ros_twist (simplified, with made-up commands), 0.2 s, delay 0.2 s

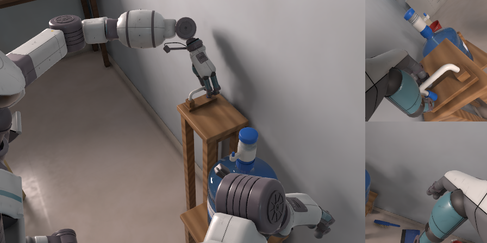R 677 -392 988, 0 0 -100, 100 0 0, 119, tips 21 -14 152, 30 130 154, 6 130 155. L 836 343 812, 20 -3 -98, -13 99 -6, 24, tips 21 -36 153, 34 -80 155, 9 -80 154. Camera 372 -672 1664, 24 70 -67, 93 -36 -4

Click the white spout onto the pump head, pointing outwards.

right_twist: {linear: {x: 0.000, y: 0.000, z: 0.000}, angular: {x: 0.00, y: 0.00, z: 0.00}}
right_gripper: {position: 0.119}
right_thumb: {thumb_x: 0.000, thumb_y: 0.000, thumb_z: 0.000}
right_index: {index_x: 0.000, index_y: 0.000, index_z: 0.000}
right_middle: {middle_x: 0.000, middle_y: 0.000, middle_z: 0.000}
left_twist: {linear: {x: 0.000, y: 0.000, z: -0.003}, angular: {x: 0.00, y: 0.00, z: 0.00}}
left_gripper: {position: 0.011}
left_thumb: {thumb_x: 0.001, thumb_y: -0.008, thumb_z: 0.000}
left_index: {index_x: 0.000, index_y: 0.022, index_z: 0.000}
left_middle: {middle_x: 0.000, middle_y: 0.017, middle_z: 0.000}
